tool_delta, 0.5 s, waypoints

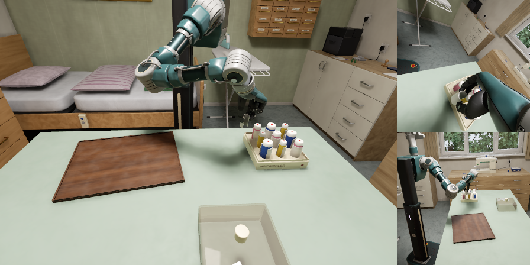R 177 337 633, -1 100 1, 77 0 64, 21, tips 15 29 124, 24 66 125, 7 64 125, -10 43 55, -22 42 51. Base. Camera 487, 1 54 84, 100 -3 0

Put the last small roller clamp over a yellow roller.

R443542499500499481485t501511497i499493498m499496499r500500500l500499501 B500500500
